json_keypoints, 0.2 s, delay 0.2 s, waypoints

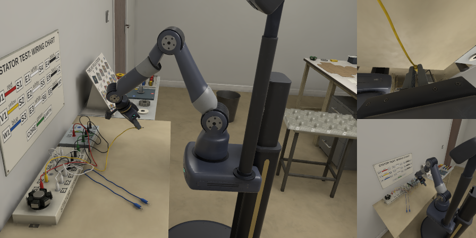R 398 -150 109, -42 -33 -84, 59 -81 3, 10. Base. Camera 274 1225 794, -4 -91 -42, -100 2 7
{"arm": {"points": [448.3, -109.8, 210.4, 389.2, -137.5, 108.6, 406.6, -161.7, 109.4]}, "base": [0.0, 0.0, 0.000]}

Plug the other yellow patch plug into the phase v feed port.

{"arm": {"points": [492.0, -127.2, 289.7, 475.6, -133.8, 170.6, 486.7, -150.9, 171.7]}, "base": [0.3, -0.2, 0.000]}
